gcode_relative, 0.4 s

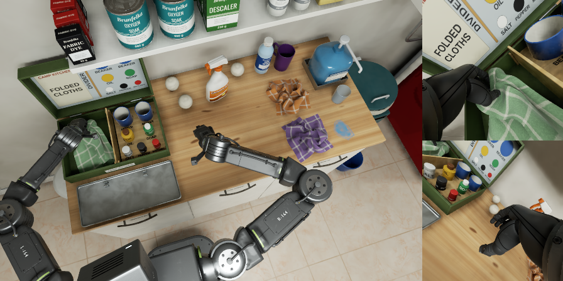R 474 -246 1082, 4 1 -100, 99 15 4, 53, tips 13 7 105, 18 72 106, 3 72 105, -11 73 102, -24 74 92. L 684 182 983, 3 1 -100, -100 -2 -3, 0, tips 17 -36 102, 17 -55 104, 2 -43 108, -10 -40 103, -23 -41 92. Base. Camera 97 -165 2077, 35 -11 -93, -28 -96 1

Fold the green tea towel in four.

T1 G91 G1 X0.0 Y0.0 Z0.0 A0.0 B0.0 C0.0 S52.8
T2 G91 G1 X8.0 Y0.5 Z-5.8 A-0.4 B0.4 C0.0 S0.3
